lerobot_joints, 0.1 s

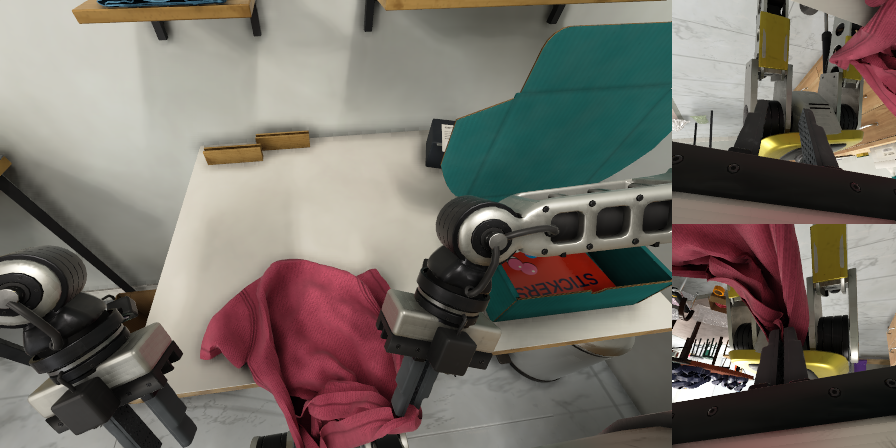R joints 72 54 -98 138 -76 67 82, 159 -97 870, -54 35 -77, -21 -94 -28, 3. L joints 39 68 -64 137 -79 84 67, 163 169 858, -54 -33 -77, 18 -94 28, 34. Torso joints 380. Base. Head -8 50. Camera 116 -11 1248, 64 -9 -77, -14 -99 0
{"right_j1.pos": 72.2, "right_j2.pos": 54.2, "right_j3.pos": -97.6, "right_j4.pos": 137.5, "right_j5.pos": -75.7, "right_j6.pos": 66.8, "right_j7.pos": 82.5, "right_grip.pos": 3, "left_j1.pos": 39.3, "left_j2.pos": 68.0, "left_j3.pos": -63.8, "left_j4.pos": 136.8, "left_j5.pos": -78.5, "left_j6.pos": 84.1, "left_j7.pos": 67.3, "left_grip.pos": 31, "t1.pos": 379.9, "forward.pos": 0.0, "left.pos": 0.0, "turn_left.pos": 0.0, "pan.pos": -8.0, "tilt.pos": 50.1}

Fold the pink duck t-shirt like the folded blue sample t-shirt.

{"right_j1.pos": 72.1, "right_j2.pos": 54.2, "right_j3.pos": -97.6, "right_j4.pos": 137.5, "right_j5.pos": -75.7, "right_j6.pos": 66.8, "right_j7.pos": 82.5, "right_grip.pos": 0, "left_j1.pos": 40.6, "left_j2.pos": 70.2, "left_j3.pos": -62.2, "left_j4.pos": 137.8, "left_j5.pos": -76.9, "left_j6.pos": 84.9, "left_j7.pos": 66.4, "left_grip.pos": 31, "t1.pos": 379.8, "forward.pos": -0.2, "left.pos": 0.0, "turn_left.pos": 0.0, "pan.pos": -7.9, "tilt.pos": 50.1}
